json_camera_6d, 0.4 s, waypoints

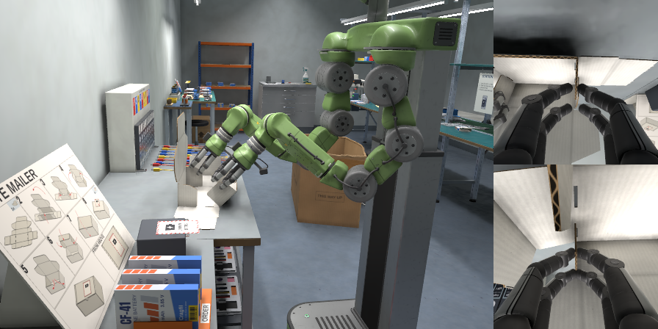R -188 14 1494, -65 74 18, 3 26 -97, 0, tips 18 -6 146, 18 7 147, -18 5 144, -18 -5 145. L -87 52 1291, -71 68 17, 2 26 -96, 6, tips 18 9 147, 18 -13 147, -18 -13 147, -18 13 147. Base. Camera 478, 3 -97 -26
{"right": {"position": [-0.188, 0.014, 1.494], "rotation": [0.758, 0.625, 0.186, 0.027, 0.255, -0.967], "gripper": 0.000, "thumb": [0.018, -0.006, 0.146], "index": [0.018, 0.007, 0.147], "middle": [-0.018, 0.005, 0.144], "ring": [-0.018, -0.005, 0.145]}, "left": {"position": [-0.087, 0.052, 1.291], "rotation": [0.704, 0.681, 0.201, 0.019, 0.264, -0.964], "gripper": 0.006, "thumb": [0.018, 0.009, 0.147], "index": [0.018, -0.013, 0.147], "middle": [-0.018, -0.013, 0.147], "ring": [-0.018, 0.013, 0.147]}, "base": [0.000, 0.000, 0.000]}

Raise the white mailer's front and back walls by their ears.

{"right": {"position": [-0.186, 0.023, 1.497], "rotation": [0.776, 0.605, 0.179, 0.026, 0.253, -0.967], "gripper": 0.000, "thumb": [0.019, 0.013, 0.136], "index": [0.016, -0.022, 0.129], "middle": [-0.018, -0.020, 0.131], "ring": [-0.018, 0.020, 0.130]}, "left": {"position": [-0.090, 0.054, 1.291], "rotation": [0.715, 0.671, 0.197, 0.019, 0.262, -0.965], "gripper": 0.000, "thumb": [0.019, 0.006, 0.147], "index": [0.018, -0.009, 0.146], "middle": [-0.018, -0.005, 0.147], "ring": [-0.018, 0.005, 0.147]}, "base": [0.000, 0.000, 0.000]}
